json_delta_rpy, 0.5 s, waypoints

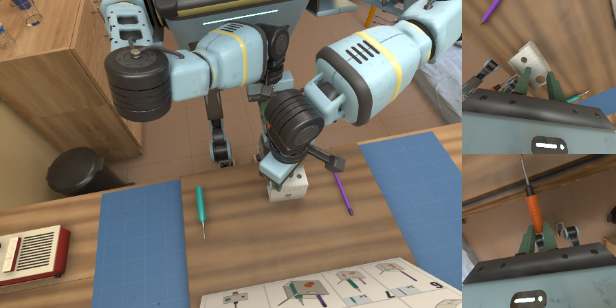R 294 46 65, 25 -1 -97, -5 -100 0, 17. L 501 25 113, 0 -1 -100, 63 -78 0, 33. Base. Camera 757 -80 665, -53 0 -85, 16 98 -9

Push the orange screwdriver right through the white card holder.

{"right": {"position": {"x": 9.2, "y": -0.2, "z": 0.0}, "grip": 0.00}, "left": {"position": {"x": 17.4, "y": 3.7, "z": 8.7}, "rotation": {"roll": -2.5, "pitch": 5.2, "yaw": -10.9}, "grip": 0.32}, "base": {"forward": 0.1, "left": -0.1, "turn_left": 0.0}}
